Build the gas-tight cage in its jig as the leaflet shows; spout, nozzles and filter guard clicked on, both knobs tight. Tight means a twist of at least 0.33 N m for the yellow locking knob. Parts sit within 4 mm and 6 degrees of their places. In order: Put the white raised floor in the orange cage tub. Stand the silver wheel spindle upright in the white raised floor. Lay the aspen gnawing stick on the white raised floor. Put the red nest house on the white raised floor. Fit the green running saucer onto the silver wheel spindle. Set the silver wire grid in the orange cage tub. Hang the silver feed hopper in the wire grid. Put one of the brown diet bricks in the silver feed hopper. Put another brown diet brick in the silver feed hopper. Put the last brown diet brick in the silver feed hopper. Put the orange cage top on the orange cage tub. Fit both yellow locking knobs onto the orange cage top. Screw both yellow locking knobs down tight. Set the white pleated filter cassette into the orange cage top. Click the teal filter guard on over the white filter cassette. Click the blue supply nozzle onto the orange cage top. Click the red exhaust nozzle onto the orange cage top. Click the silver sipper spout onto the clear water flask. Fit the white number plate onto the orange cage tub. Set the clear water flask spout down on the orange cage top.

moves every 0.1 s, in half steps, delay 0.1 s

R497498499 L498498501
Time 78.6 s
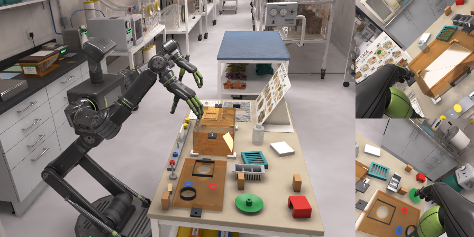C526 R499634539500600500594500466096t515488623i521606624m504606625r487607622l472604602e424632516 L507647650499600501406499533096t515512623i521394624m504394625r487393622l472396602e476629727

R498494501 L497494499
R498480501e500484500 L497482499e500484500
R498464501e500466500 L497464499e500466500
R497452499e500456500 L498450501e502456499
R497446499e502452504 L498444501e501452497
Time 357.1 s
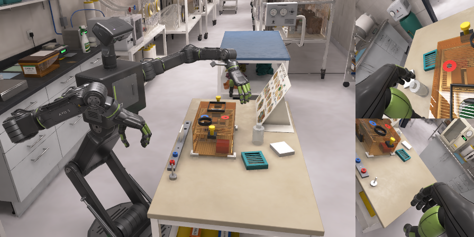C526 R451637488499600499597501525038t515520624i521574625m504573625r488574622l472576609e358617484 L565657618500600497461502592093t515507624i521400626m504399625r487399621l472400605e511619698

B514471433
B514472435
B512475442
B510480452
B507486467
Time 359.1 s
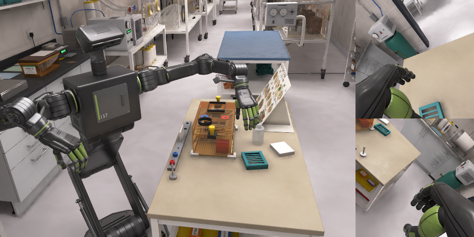C526 R407638460500600500600500496038t515520624i521574625m504573625r488574622l472576609e319617485 L560656554499600498474502597093t515507624i521400626m504399625r487399621l472400605e527619647

L587544547498428501500
L587550547501428502500
L586554545501428502500
L585558543500428500500
L586562545498428501500e514502467
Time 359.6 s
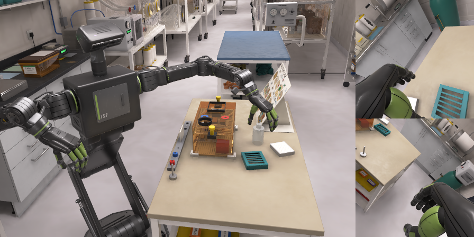C526 R407638460500600500600500496038t515520624i521574625m504573625r488574622l472576609e319617485 L584668566499600497420501560093t515507624i521400626m504399625r487399621l472400605e527622648

L588568546498428501500e519500454
L588570546500428500500e521502440
L580576543500432500500
L569576537500440500500
L546564525500460500500
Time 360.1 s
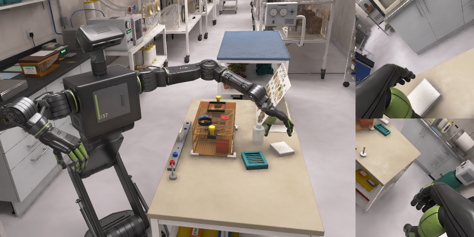C526 R407638460500600500600500496038t515520624i521574625m504573625r488574622l472576609e319617485 L607687578500600496400500498093t515507624i521400626m504399625r487399621l472400605e531623635

L524546514500478500500
L507522506
hold
hold
hold
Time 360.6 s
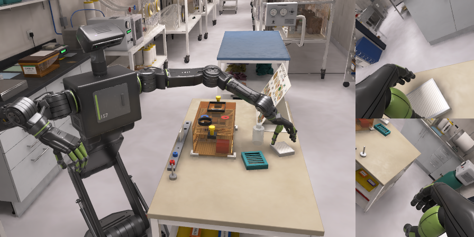C526 R407638460500600500600500496038t515520624i521574625m504573625r488574622l472576609e319617485 L614698582500600496402499478093t515507624i521400626m504399625r487399621l472400605e533627626

hold
hold
L497498499
hold
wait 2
L496518500500498500500
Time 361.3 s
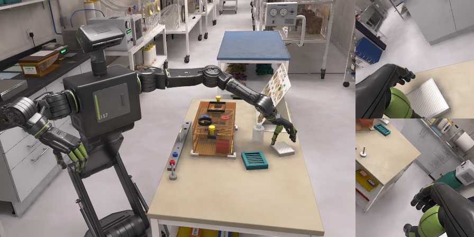C526 R407638460500600500600500496038t515520624i521574625m504573625r488574622l472576609e319617485 L614698581500600496402500478093t515507624i521400626m504399625r487399621l472400605e533627625

L496538500
L496540500
L498528501
L499514503
L498502501
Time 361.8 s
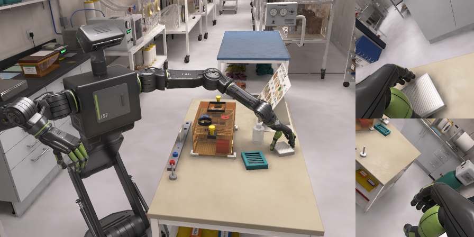C526 R407638460500600500600500496038t515520624i521574625m504573625r488574622l472576609e319617485 L614706581500600496403499477093t515507624i521400626m504399625r487399621l472400605e533630623

hold
Lt500493500i500505500m500506500r500506500l500505502
Lt500488500i500511500m500512500r500512500l500509504
Ll500505502
Lt500498500i500499500m500501500r500504500l500501500
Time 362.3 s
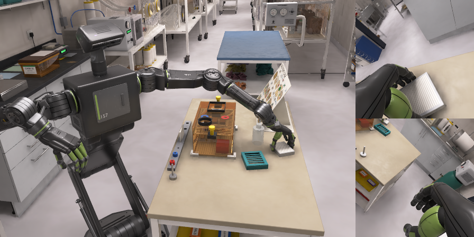C526 R407638460500600500600500496038t515520624i521574625m504573625r488574622l472576609e319617485 L614706581500600496403500477077t515499624i521407626m504407625r487407622l473408608e533631623

Lt500493501i500499500m500499500r500501500l499500500
Lt501486501i500503501m500501500r500501500l500499500
Lt501485501i500507501m500503500r500502500
Lt500486500i500507500m500504500l500499500
Lm500505500r501503500
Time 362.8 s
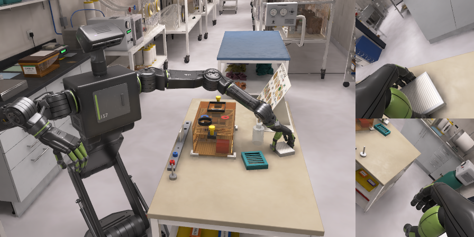C526 R407638460500600500600500496038t515520624i521574625m504573625r488574622l472576609e319617485 L614706581500600496403499478074t516496625i521407626m504407626r487408621l473409609e533631623

hold
hold
Lt499487500m500504500
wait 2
L498480501
L496462500499502498500
L484436494499508498500
L469416485500516500500e496464541
